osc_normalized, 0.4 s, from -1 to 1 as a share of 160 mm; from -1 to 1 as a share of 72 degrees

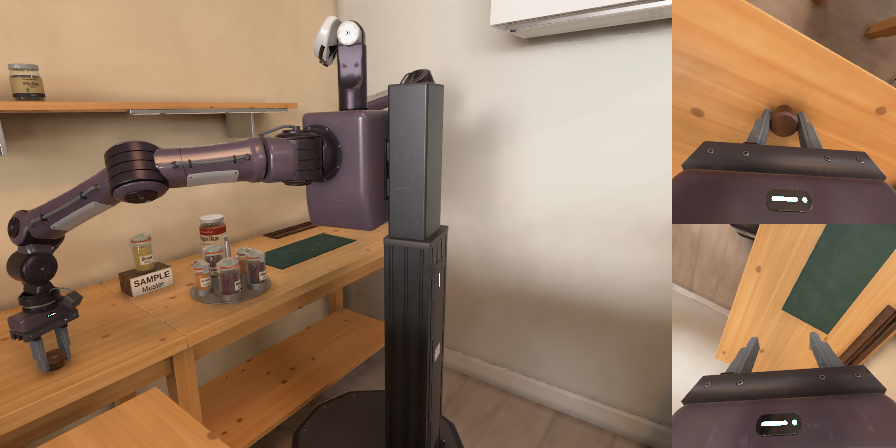R 317 -516 235, 0 0 -100, 93 37 0, 73. L 497 552 19, -1 0 -100, -14 99 0, 37. Base. Camera -410 938 494, 47 -85 -25, -88 -48 -3

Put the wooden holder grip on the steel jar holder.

[0.000, 0.000, 0.000, 0.000, 0.000, 0.000, -0.32, 0.000, -0.007, 0.106, -0.001, 0.001, 0.006, 0.51, 0.000, 0.000, 0.000]
